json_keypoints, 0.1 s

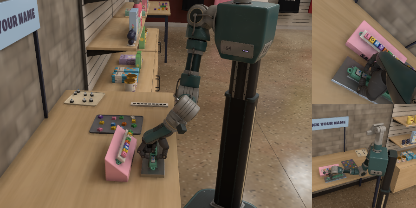R 524 -90 29, 4 0 -100, 55 -84 2, 10, tips 18 29 106, 17 65 108, 7 44 69, -10 40 61, -22 40 55. Base. Camera 1329 456 678, -76 -51 -41, -56 83 2
{"arm": {"points": [519.2, -89.2, 148.6, 515.4, -77.0, 28.3, 532.0, -102.5, 29.0], "thumb": [17.9, 29.0, 106.0], "index": [17.5, 64.7, 107.9], "middle": [6.6, 44.2, 69.1], "ring": [-10.1, 40.5, 61.2], "little": [-21.6, 39.9, 55.1]}, "base": [0.0, 0.0, 0.000]}

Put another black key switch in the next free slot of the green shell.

{"arm": {"points": [519.3, -89.2, 148.6, 515.5, -77.1, 28.3, 532.0, -102.4, 29.0], "index": [17.4, 64.9, 107.8], "middle": [6.6, 43.9, 73.4], "ring": [-10.1, 40.5, 63.2], "little": [-20.6, 37.9, 58.0]}, "base": [0.0, 0.0, 0.001]}
